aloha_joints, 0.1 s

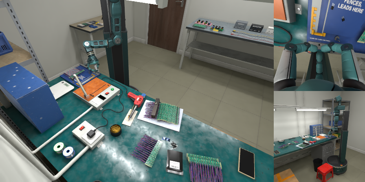R joints 81 -6 100 39 -102 81, 185 -233 791, 0 0 -100, -92 -40 0, 12, tips 0 -15 136, 12 7 137, -12 7 136. Torso joints 748. Base. Camera 1396 -67 1560, -74 14 -66, 19 98 0
[1.414, -0.101, 1.738, 0.687, -1.782, 1.420, 0.08, 0.000, -0.015, 0.136, 0.012, 0.007, 0.137, -0.012, 0.007, 0.136, 0.748, 0.000, 0.000, 0.000]

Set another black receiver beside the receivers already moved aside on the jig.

[1.387, -0.061, 1.735, 0.696, -1.775, 1.486, 0.08, 0.000, -0.015, 0.136, 0.012, 0.007, 0.137, -0.013, 0.007, 0.136, 0.748, 0.000, 0.000, 0.000]
